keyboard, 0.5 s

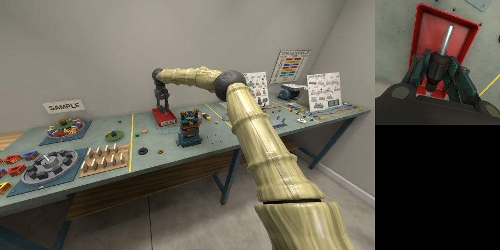R -175 398 818, 0 100 0, -90 0 -43, 36. Base. Head -15 33. Camera 479, 0 54 84, 100 0 0

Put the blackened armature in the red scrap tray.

> a2 f36 w9 e1 x10
